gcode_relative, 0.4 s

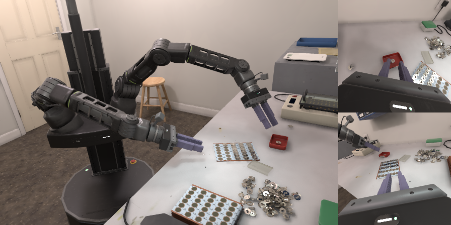R 559 423 59, 19 91 -38, 98 -20 0, 23. L 519 732 75, 67 22 -71, 31 -95 -1, 28. Camera 1271 201 549, -89 15 -42, 20 98 -7

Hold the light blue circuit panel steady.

T1 G91 G1 X14.4 Y48.9 Z-23.8 A-1.5 B0.7 C-2.3 S17.8
T2 G91 G1 X33.2 Y14.1 Z-25.7 A-1.6 B2.9 C-1.2 S22.8
